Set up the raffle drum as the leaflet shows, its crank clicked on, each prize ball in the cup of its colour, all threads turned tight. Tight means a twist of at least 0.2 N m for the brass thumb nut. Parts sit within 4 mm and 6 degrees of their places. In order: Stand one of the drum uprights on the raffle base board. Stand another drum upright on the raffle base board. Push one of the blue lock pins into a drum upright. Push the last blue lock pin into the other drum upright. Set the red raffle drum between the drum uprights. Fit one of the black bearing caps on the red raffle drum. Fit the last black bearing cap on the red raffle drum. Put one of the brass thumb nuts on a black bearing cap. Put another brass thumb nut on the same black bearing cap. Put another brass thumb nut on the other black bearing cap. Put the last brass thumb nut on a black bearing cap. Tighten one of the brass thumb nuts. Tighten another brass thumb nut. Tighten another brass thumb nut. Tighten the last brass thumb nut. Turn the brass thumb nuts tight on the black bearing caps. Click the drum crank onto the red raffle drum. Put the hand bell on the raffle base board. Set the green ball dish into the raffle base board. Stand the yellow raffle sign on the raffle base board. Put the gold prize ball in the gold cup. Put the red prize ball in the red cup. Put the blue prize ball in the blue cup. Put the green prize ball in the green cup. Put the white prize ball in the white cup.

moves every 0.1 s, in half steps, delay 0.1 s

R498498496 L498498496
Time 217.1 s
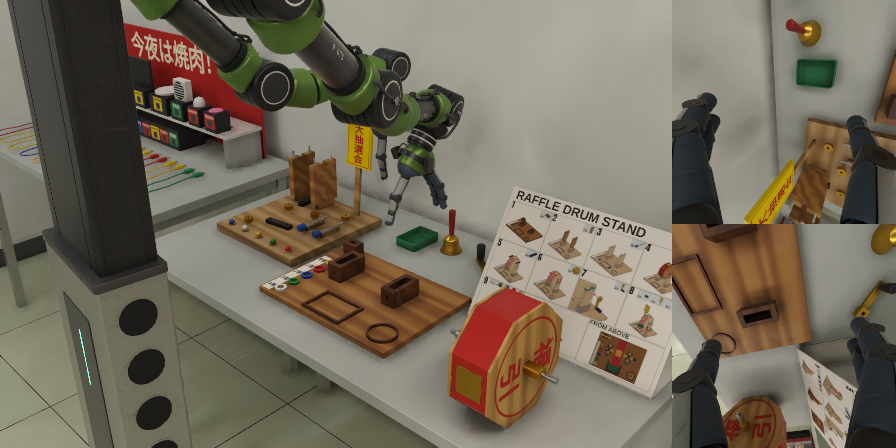C524 R538664635500600500581500559126t500425646i512574647m488574647e509582574 L537654697539588528429548448126t500575645i512426647m488426647e458591639

R512490499504502498500
R536478504508506493500
R567462510515510489500
R591450514521514485500
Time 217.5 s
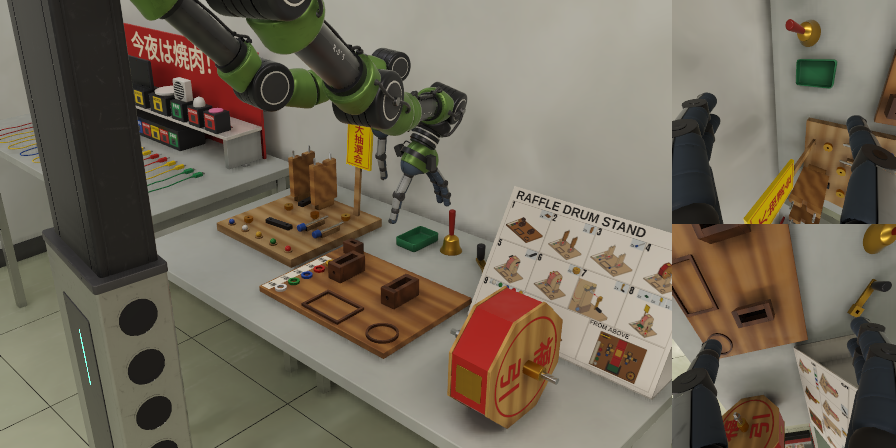C524 R541662635502600502582497558126t500425646i512574647m488574647e510582574 L536654697539588528429548448126t500575645i512426647m488426647e457591639

R607438517527518480500
R617432516528520476500
R615428514530520476500
R611428513530518476500
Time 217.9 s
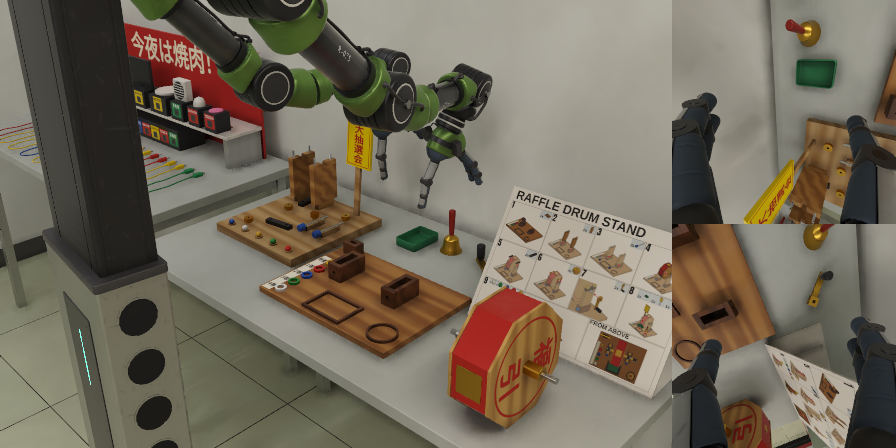C524 R559652639513598516586480548126t500425646i512574647m488574647e514582570 L537654697539588528429548448126t500575645i512426647m488426647e457591639

R599432510529516478500
R587440506525514480500
R568450504521512483500
R552462503515510487500
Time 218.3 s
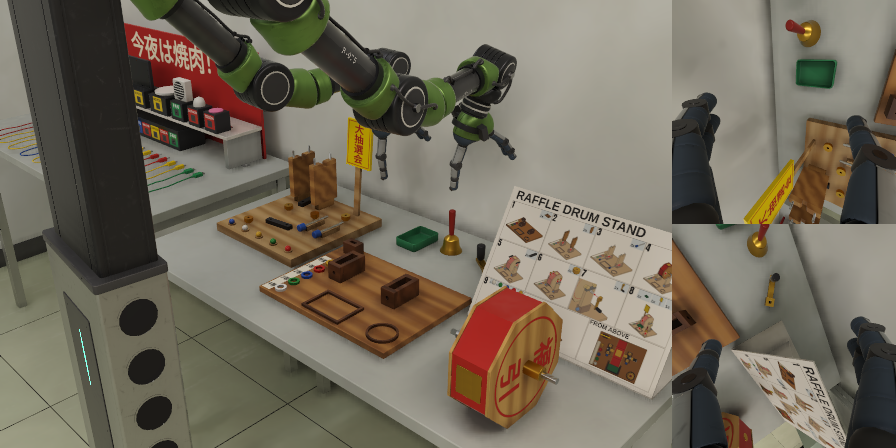C524 R576642642527592529586464535126t500425646i512574647m488574647e519582567 L537654697539588528429548448126t500575645i512426647m488426647e457591639

R532474502509506491500
hold
R506492498
R500496498502500498500
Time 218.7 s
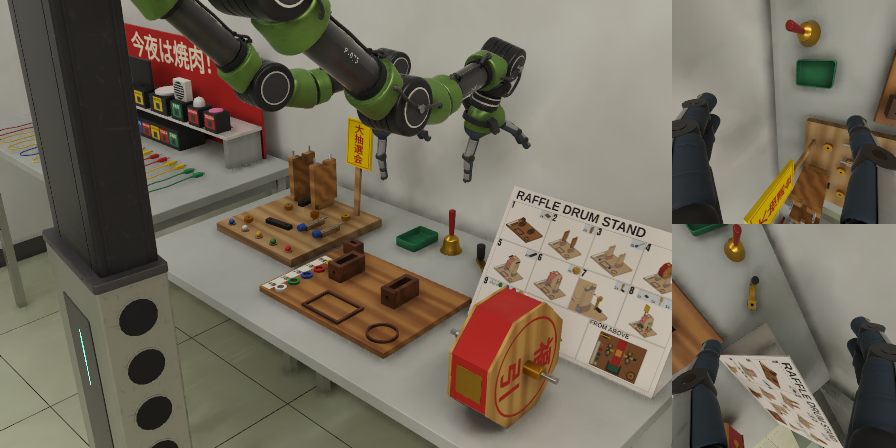C524 R582638643532589533585458530126t500425646i512574647m488574647e520582565 L537654697539588528429548448126t500575645i512426647m488426647e457591639

hold
hold
R498498496
hold
B500501498
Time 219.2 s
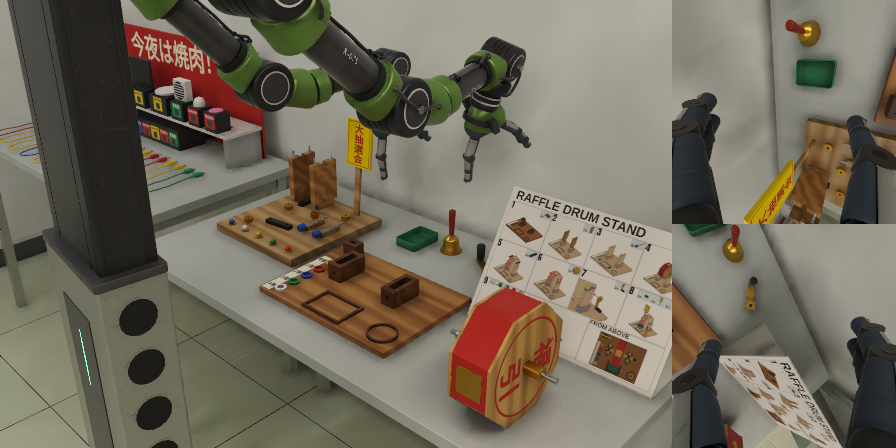C524 R582637643533588534585457530126t500425646i512574647m488574647e520583565 L537654697539588528429548448126t500575645i512426647m488426647e457591639

B498509487
B495522470
B492534455
B492539449
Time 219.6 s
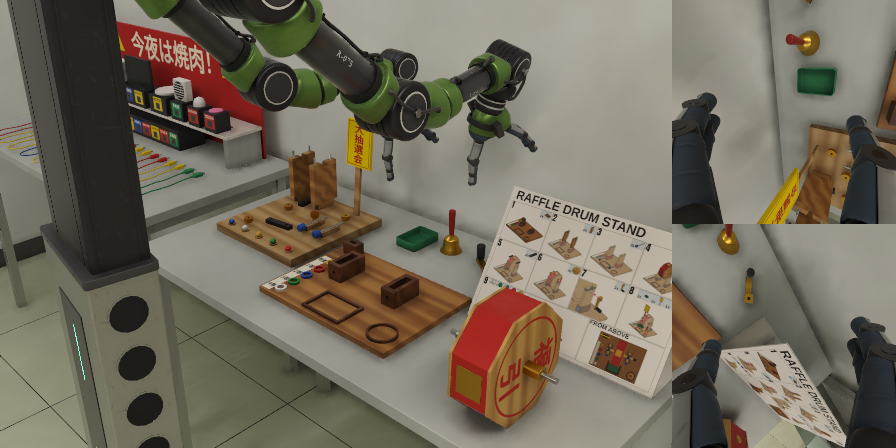C524 R584638636534588532587457525126t500425646i512574647m488574647e518583563 L542654693540588526426548452126t500575645i512426647m488426647e458591640

B492536453
B494525467
L504500498
hold
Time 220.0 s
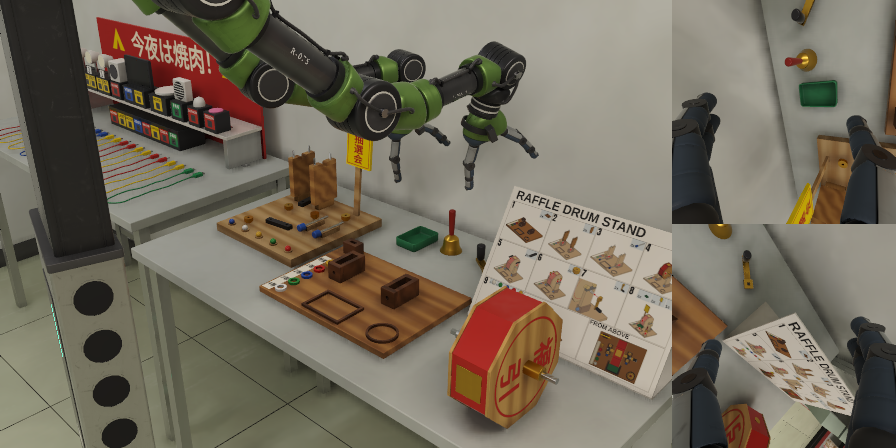C524 R581637628539588527589457515126t500425646i512574647m488574647e508583561 L546654689543588520421548461126t500575645i512426647m488426647e459591644

hold
hold
hold
hold
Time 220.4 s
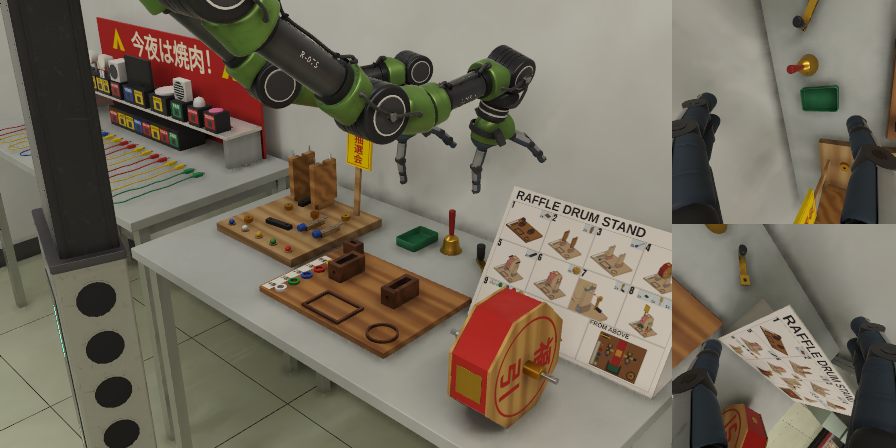C524 R585638625538588528589458514126t500425646i512574647m488574647e509583560 L549654686543588521421548462126t500575645i512426647m488426647e460591644

hold
hold
hold
hold
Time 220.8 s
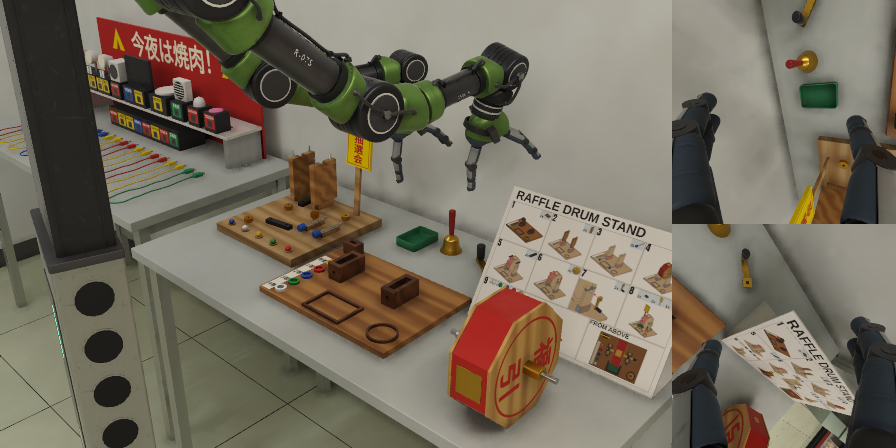C524 R582637627538588527589457515126t500425646i512574647m488574647e508583561 L547654688543588521421548461126t500575645i512426647m488426647e460591644

hold
hold
hold
L475502512506506502500t500495500i500505500m500505500
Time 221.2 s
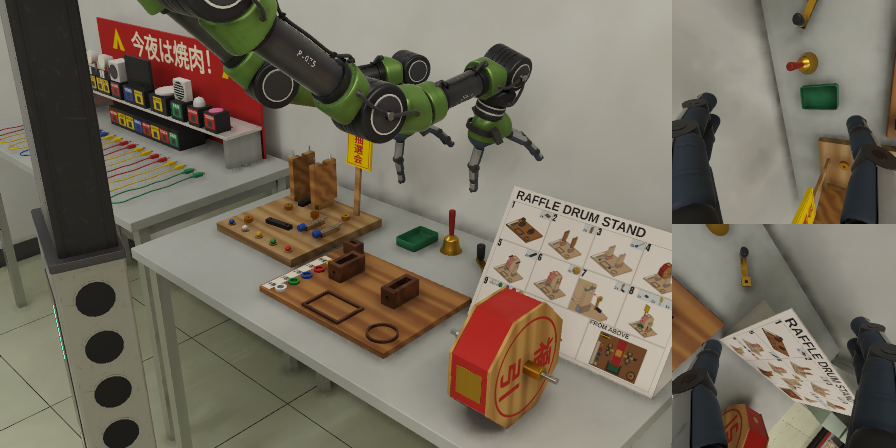C524 R583638626538588527589457515126t500425646i512574647m488574647e508583561 L548654688543588521421548461126t500575645i512426647m488426647e460591644

L455508523512514505500t500488500i500512500m500512500
L428516539521522509500t500488500i500512500m500512500
L413518548527530510500t500489500i500511500m500511500
L397522555531532512500t500489500i500511500m500511500
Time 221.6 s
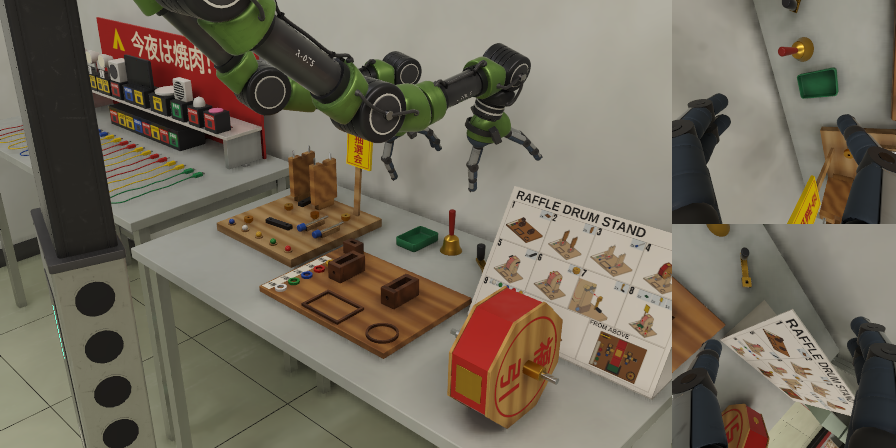C524 R583638626538588527589457515126t500425646i512574647m488574647e508583561 L541656692542587524417548472108t500563646i512438647m488438647e456594644

L392522559533534512500t500489500i500511500m500511500
L390522559533534514500t500489500i500511500m500511500
L390522561533536514500t500489500i500511500m500511500
L392522561533536514500t500489500i500511500m500511500
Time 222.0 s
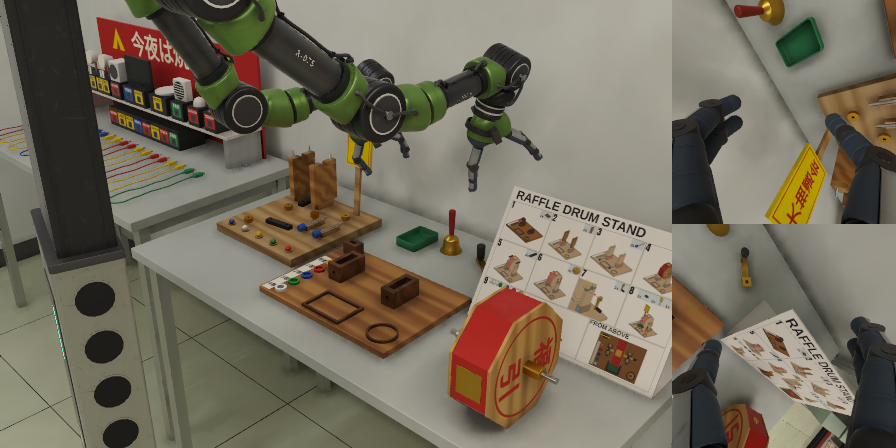C524 R583638626538588527589457515126t500425646i512574647m488574647e508583561 L523659702542585531411545497082t500550646i512451647m488451647e443603640

L392522561533536514500t500489500i500511500m500511500
L394520561531536514500t500489500i500512500m500512500
L394520563531538516500t500496499i500503499m500503499
L394518563529538516500t500480495i500516497m500516497
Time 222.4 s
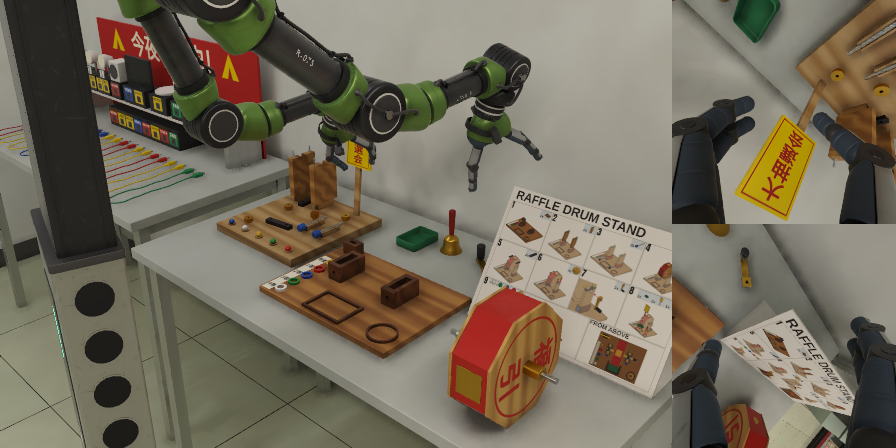C524 R583638626538588527589457515126t500425646i512574647m488574647e508583561 L506663713542583537410536524056t500537646i512464647m488464647e430610636

L396518565529538518500t500497500i500502500m500502500
L398518567527538518500t500482496i500515498m500515498
L404518568525538518500t500505502i500498501m500498501
L410520568523536519500
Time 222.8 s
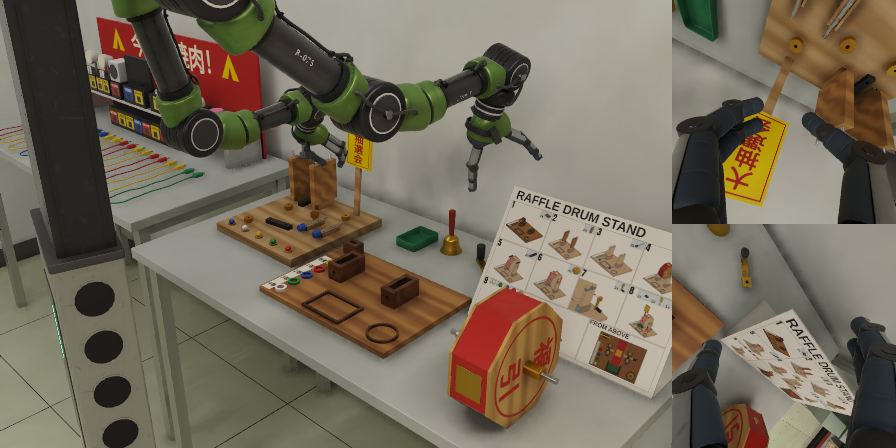C524 R583637626538588527589457515126t500425646i512574647m488574647e508583561 L489666724543581540415521548032t500524643i512474645m488474645e419613632

L422522567521534519500
L436524560517532519500
L451524553513528515500
L465520542511522511500
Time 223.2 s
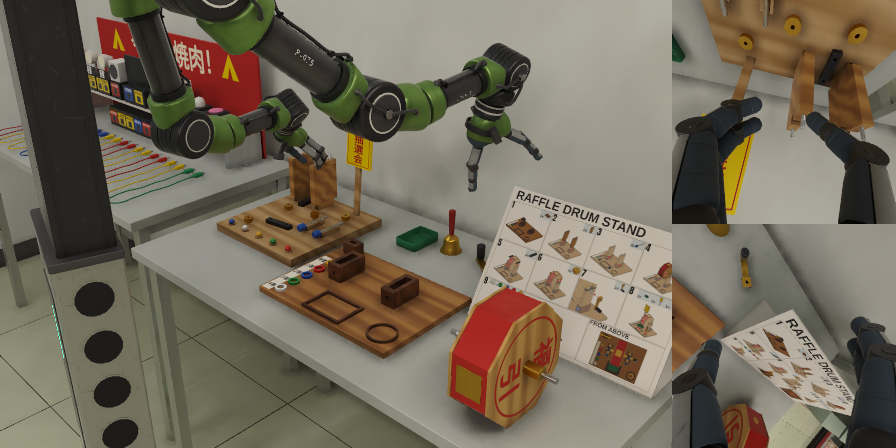C524 R583637626538588527589457515126t500425646i512574647m488574647e508583561 L476670735542581540425506566045t500532646i512470646m488470646e414614632

L478514532507516508500
L487508519504510506500
hold
hold
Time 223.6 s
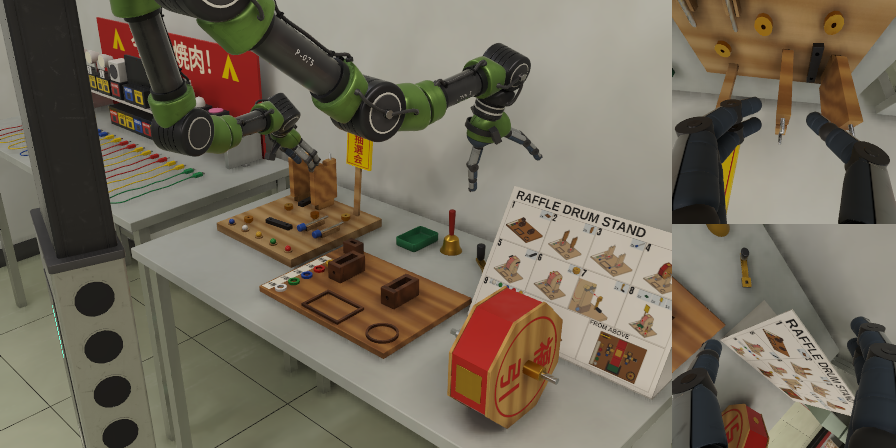C524 R583638626538588527589457515126t500425646i512574647m488574647e508583561 L472673741542582539431501573045t500532646i512470646m488470646e414613634

hold
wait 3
L500496494
hold
hold
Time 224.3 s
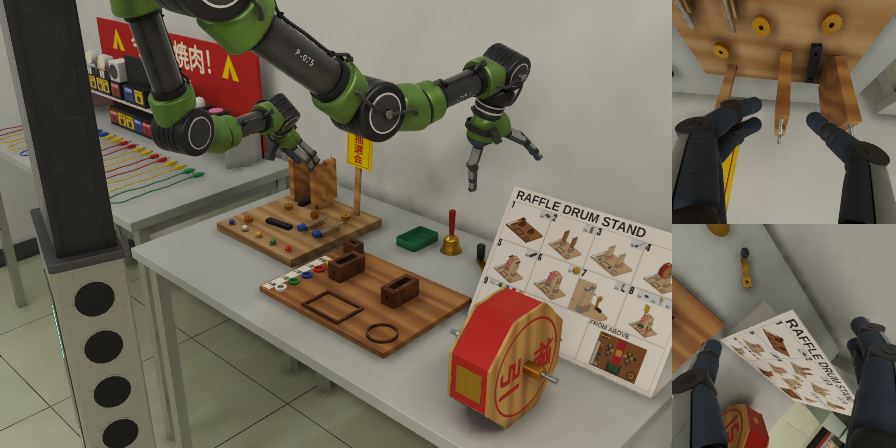C524 R583638626538588527589457515126t500425646i512574647m488574647e508583561 L472673741542582539432500573045t500532646i512470646m488470646e414613634

hold
hold
L508514505t500495500i500505500m500505500
L517534515
L530554526t500495500
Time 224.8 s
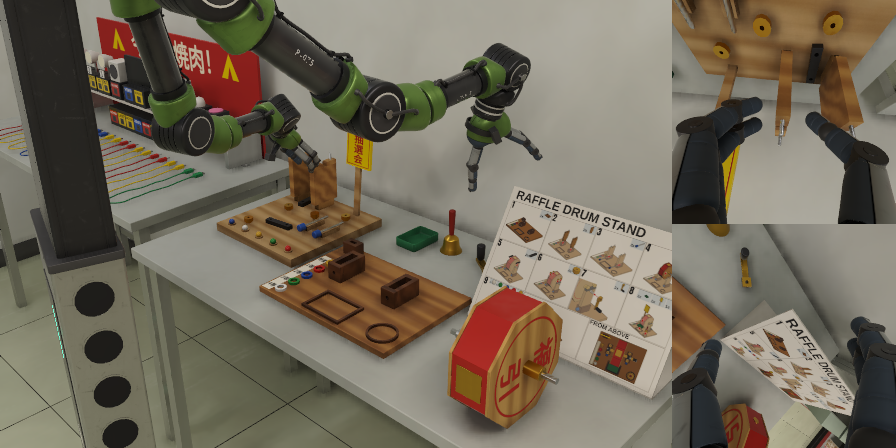C524 R583637626538588527589457515126t500425646i512574647m488574647e508583561 L473674741542582539432500573041t500530646i512472646m488472646e414613634

L536566532t500495500i500504500m500504500
L536566532t500499500i500501500m500501500
L532558528t500490497i500508498m500508498
L525546520t500498500i500503500m500503500
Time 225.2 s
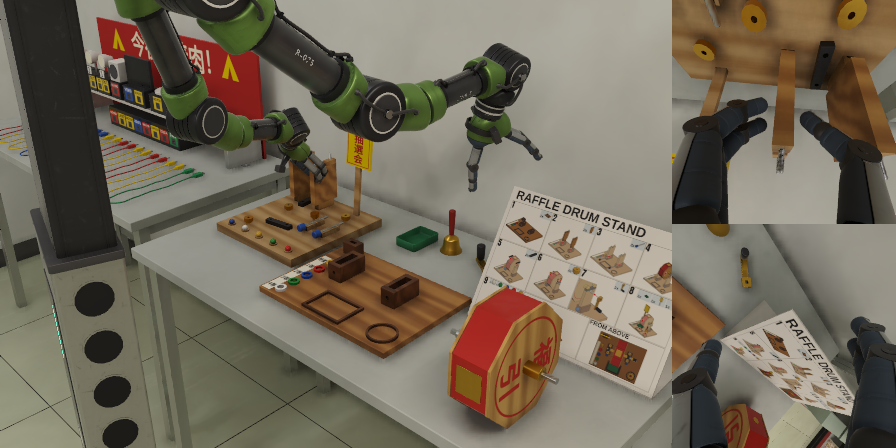C524 R583638626538588527589457515126t500425646i512574647m488574647e508583561 L479685746542582539432500573032t500525646i512475646m488475646e421610643

L519532515t500491498i500506499m500506499
L511518507t500502501i500498501m500498501
Lt500503501i500499501m500499501
Li500498501m500498501
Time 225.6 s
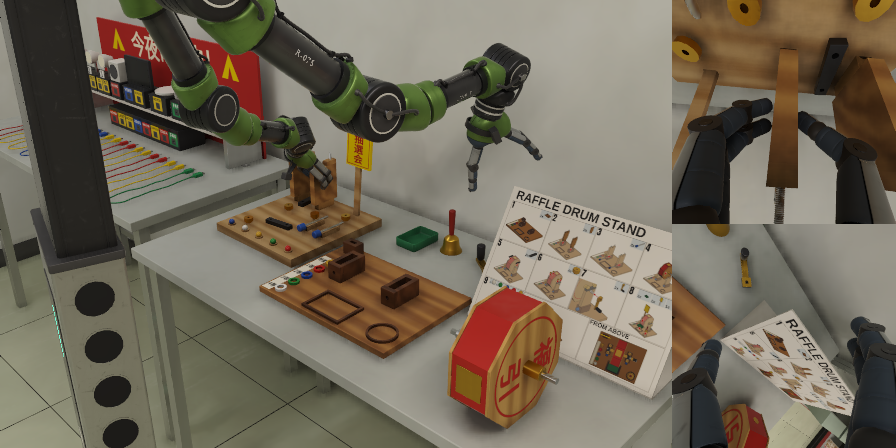C524 R583638626538588527589457515126t500425646i512574647m488574647e508583561 L482691749542582539432500573023t500520645i512479646m488479646e426606650

hold
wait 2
Lt500496500i500504500m500504500
Lt500495500i500505500m500505500
Lt500495500i500505500m500505500
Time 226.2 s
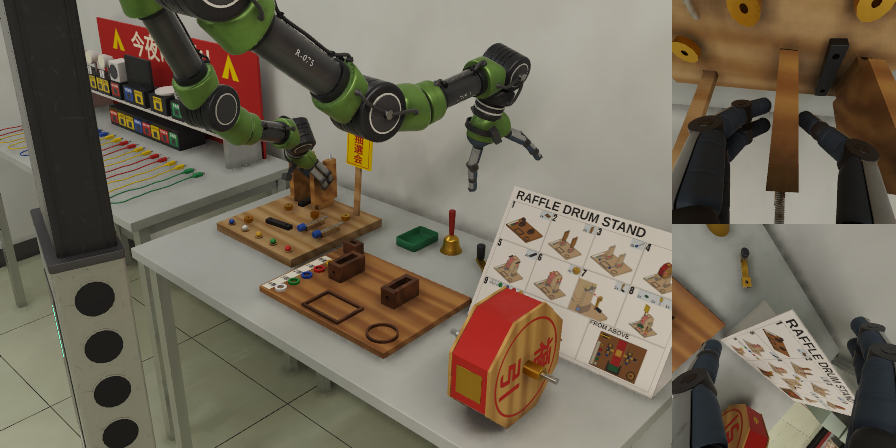C524 R583638626538588527589457515126t500425646i512574647m488574647e508583561 L482691749542582539432500573024t500521646i512480647m488480647e427606651

Lt500495500i500505500m500505500
Lt500495500i500505500m500505500
Lt500495500i500505500m500505500
Lt500492497i500506498m500506498
Lt500475486i500519491m500519491
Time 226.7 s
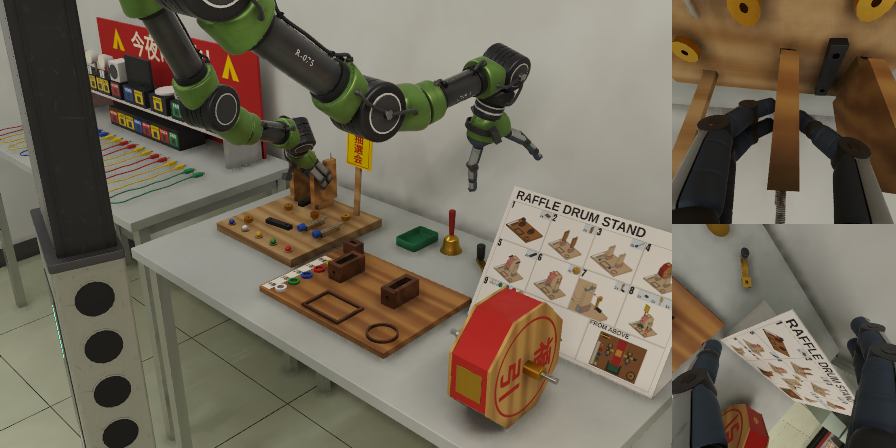C524 R583638626538588527589457515126t500425646i512574647m488574647e508583561 L482691749542582539432500573015t500516646i512485647m488485647e427606651

Lt500462473i500531482m500531482
L500494496t500460470i500534480m500534480
L500482496i500535480m500535480
L498470496t500462472
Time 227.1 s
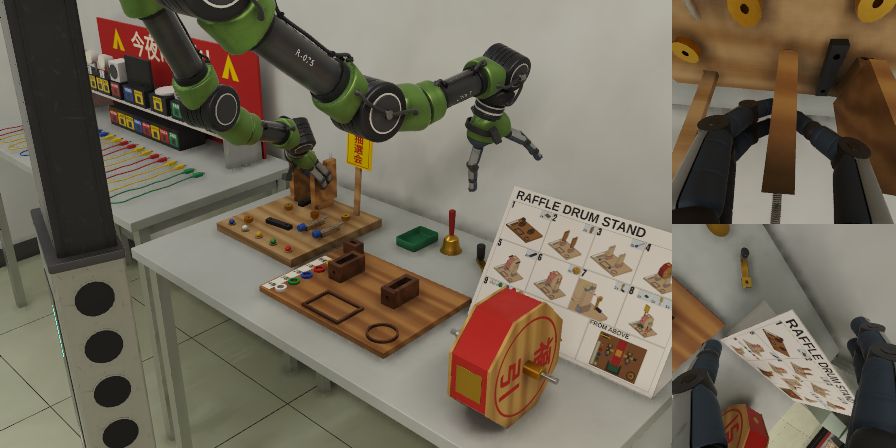C524 R583638626538588527589457515126t500425646i512574647m488574647e508583561 L482691749542582539432500573011t500513644i512485646m488485646e427606651

L498458498i500535479
L496454496
L498444494
L497436482502498500500
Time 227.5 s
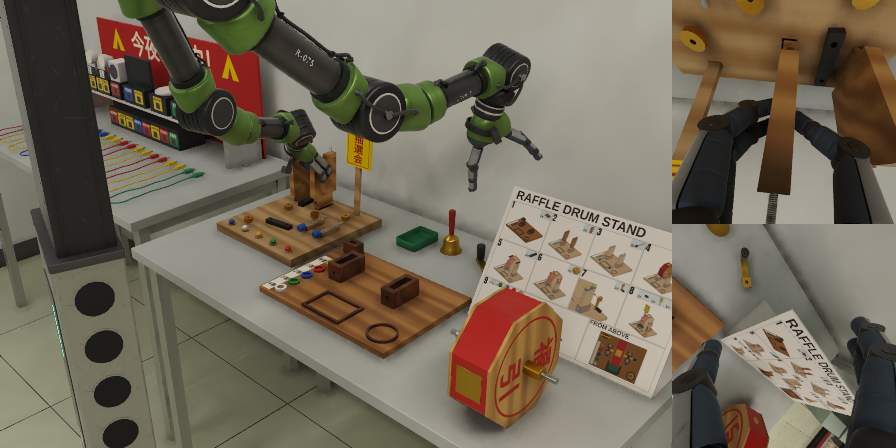C524 R583638626538588527589457515126t500425646i512574647m488574647e508583561 L482685749542582539432500573011t500513644i512485646m488485646e425607648

L503440448502496504500
L506448409502494506500
L516458379502492506500
L525464366502494504500
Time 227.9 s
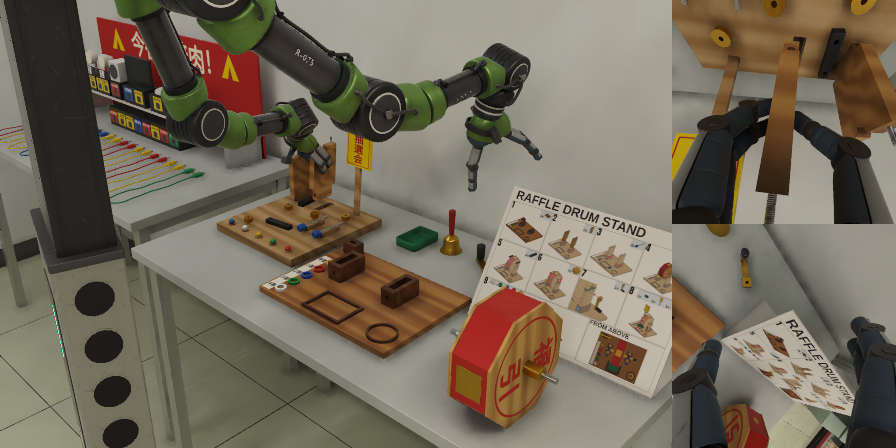C524 R583638627538588527589457515126t500425646i512574647m488574647e508583561 L483676740539583541430498571011t500513644i512485646m488485646e421611640

L535470361
L541476363500498502500
L547480363
L549482364
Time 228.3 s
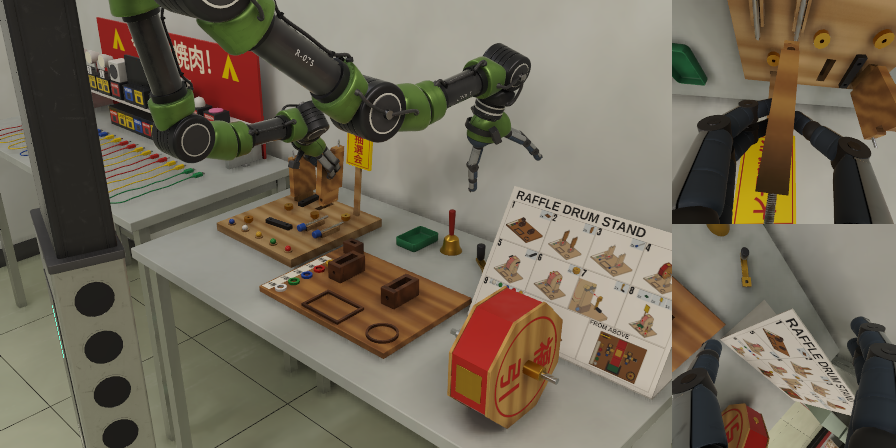C524 R583637626538588527589457515126t500425646i512574647m488574647e508583561 L489672718536583542428496569010t500513644i512485646m488485646e416614628

L551486364498502500500
L553488364t500463474m500536479
L553494364498504498500
L555496364498504498500
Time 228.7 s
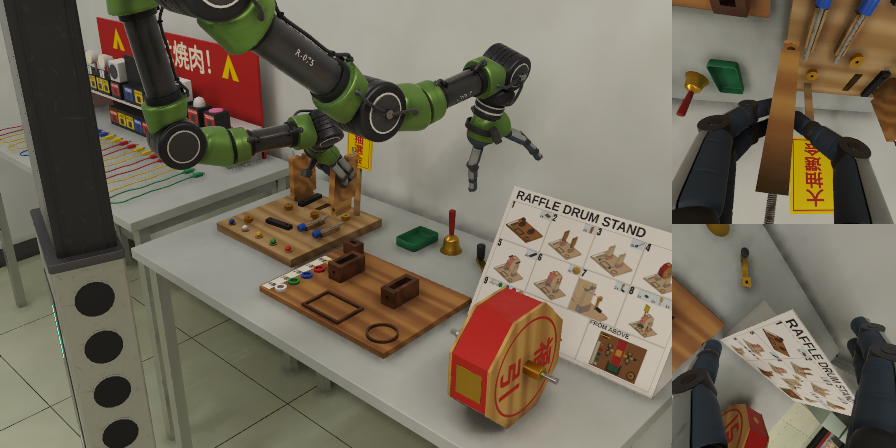C524 R583638626538588527589457515126t500425646i512574647m488574647e508583561 L497669696536583542428496570011t500513644i512485646m488485646e413615622

L553498366496504498500
L553500364496504498500
L553502364496504498500
L551504362498504498500
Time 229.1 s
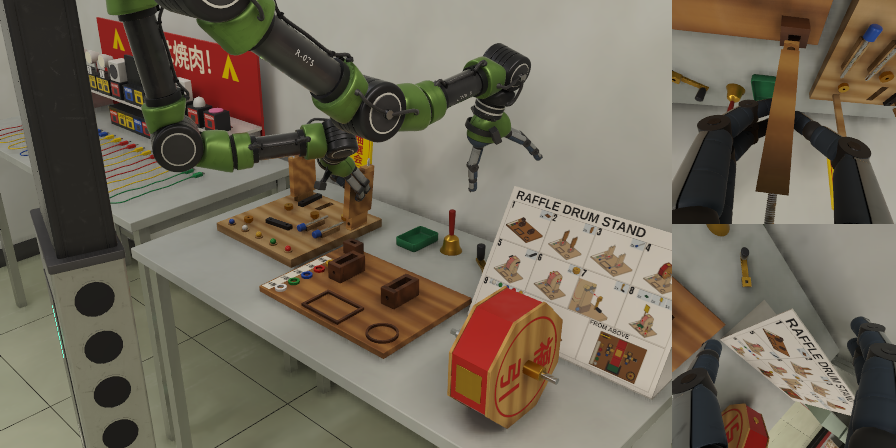C524 R583638626538588527589457515126t500425646i512574647m488574647e508583561 L507669674538584540430498571011t500513644i512485646m488485646e413615619

L549504362498504498500
L547504363498504496500
L547502363
L545502363498504494500
